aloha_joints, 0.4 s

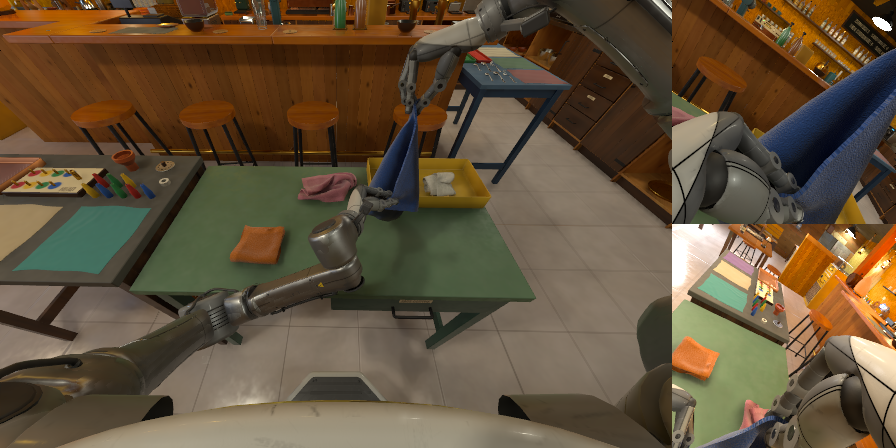R joints 74 65 -38 108 108 -72 -7, 618 -163 1216, 5 13 -99, 34 93 14, 0, tips 17 40 135, 25 56 136, 7 56 136, -11 51 132. L joints 31 13 -60 118 -20 -64 130, 553 -144 1011, 32 -89 -31, -94 -34 0, 0, tips 17 -41 136, 25 -55 136, 6 -55 136, -11 -51 132. Torso joints 721. Base. Head 0 50. Camera 133 -2 1415, 64 0 -77, 0 -100 0
[0.535, 0.234, -1.040, 2.065, -0.352, -1.109, 2.269, 0.00, 0.017, -0.041, 0.136, 0.025, -0.055, 0.136, 0.006, -0.055, 0.136, -0.011, -0.051, 0.132, 1.294, 1.139, -0.658, 1.890, 1.888, -1.255, -0.127, 0.00, 0.017, 0.040, 0.135, 0.025, 0.056, 0.136, 0.007, 0.056, 0.136, -0.011, 0.051, 0.132, 0.721, 0.000, 0.000, 0.000, -0.002, 0.871]

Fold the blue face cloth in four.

[0.535, 0.235, -1.040, 2.065, -0.352, -1.110, 2.270, 0.00, 0.020, -0.064, 0.128, 0.022, -0.042, 0.131, 0.006, -0.049, 0.132, -0.011, -0.051, 0.132, 1.294, 1.139, -0.658, 1.889, 1.888, -1.255, -0.128, 0.00, 0.020, 0.062, 0.127, 0.022, 0.042, 0.131, 0.006, 0.049, 0.133, -0.011, 0.052, 0.132, 0.721, 0.000, 0.000, 0.000, -0.001, 0.871]
